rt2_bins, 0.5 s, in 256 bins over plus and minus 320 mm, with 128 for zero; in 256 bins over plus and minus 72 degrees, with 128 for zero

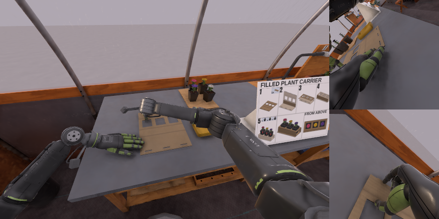R 627 -16 821, 21 0 -98, 98 -2 21, 27, tips 15 18 124, 16 77 126, 6 44 67, -10 41 60, -22 40 54. L 431 117 768, 5 -19 -98, -2 98 -19, 30, tips 55 -104 74, 27 -143 97, 4 -155 101, -18 -144 99, -40 -121 88. Base. Camera 102 -17 1284, 75 -16 -64, -21 -98 0

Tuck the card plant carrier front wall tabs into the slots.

0 124 129 130 128 98 128 227 128 130 127 128 126 127 128 128 128 128 128 128 128 128 128 128 128 128 128 128 128 215 128 128 128 128 128 128 128 128 128 128 128 127 128 128 128 128 128 128
